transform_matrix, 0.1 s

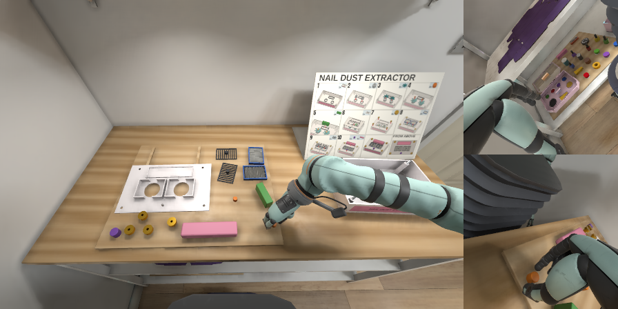R 349 -119 822, 0 0 -100, -38 92 0, 13, tips 13 21 104, 13 57 106, 5 36 63. L 70 331 469, 0 0 -100, -100 0 0, 81, tips 13 10 103, 18 -89 104, 3 -89 105. Base. Head 0 38. Camera 173 0 1312, 66 0 -75, 0 -100 0
right matrix: -0.925 -0.381 0.000 0.349 -0.381 0.925 0.003 -0.119 -0.002 0.003 -1.000 0.822; gripper: 0.013; thumb: 0.013 0.021 0.104; index: 0.013 0.057 0.106; middle: 0.005 0.036 0.063
left matrix: 0.000 -1.000 -0.003 0.070 -1.000 0.000 0.002 0.331 -0.002 0.003 -1.000 0.469; gripper: 0.081; thumb: 0.013 0.010 0.103; index: 0.018 -0.089 0.104; middle: 0.003 -0.089 0.105
base: 0.000 0.000 0.000
head: 0.000 0.662

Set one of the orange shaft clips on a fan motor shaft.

right matrix: -0.925 -0.381 0.001 0.349 -0.381 0.925 0.003 -0.120 -0.002 0.003 -1.000 0.822; gripper: 0.005; thumb: 0.013 0.026 0.104; index: 0.013 0.051 0.106; middle: 0.005 0.036 0.062
left matrix: 0.000 -1.000 -0.004 0.070 -1.000 0.000 0.003 0.331 -0.003 0.004 -1.000 0.469
